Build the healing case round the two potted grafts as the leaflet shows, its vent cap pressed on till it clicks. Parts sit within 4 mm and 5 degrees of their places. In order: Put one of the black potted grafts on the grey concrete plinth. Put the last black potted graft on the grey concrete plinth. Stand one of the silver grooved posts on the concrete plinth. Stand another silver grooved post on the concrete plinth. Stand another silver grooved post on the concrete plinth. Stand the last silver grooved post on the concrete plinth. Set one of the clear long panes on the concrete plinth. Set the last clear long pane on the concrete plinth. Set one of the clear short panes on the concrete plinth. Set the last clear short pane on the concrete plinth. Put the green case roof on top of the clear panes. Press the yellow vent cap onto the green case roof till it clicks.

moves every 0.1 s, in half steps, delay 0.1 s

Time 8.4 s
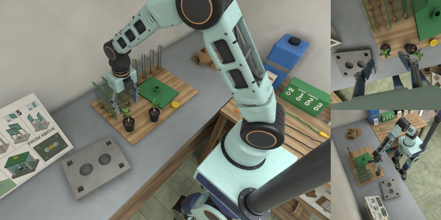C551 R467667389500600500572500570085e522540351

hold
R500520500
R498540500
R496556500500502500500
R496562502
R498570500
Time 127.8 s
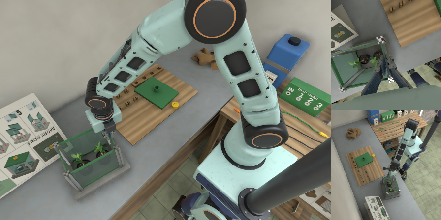C551 R455670352490599514582500557003e521537334

R500504498
hold
R500502500
R500502500500500500514
hold
hold
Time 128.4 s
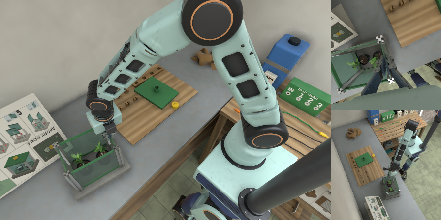C551 R455670352490598514582500557003e521537333

hold
hold
hold
hold
hold
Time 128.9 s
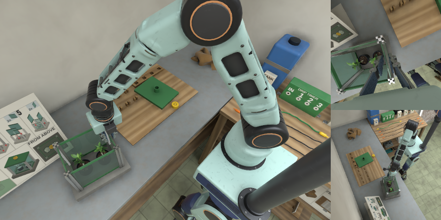C551 R455671352490598514582500557020e521537333

hold
hold
R500474500
R500446504500500500509
R505426514500504500500
R513426531500510500532
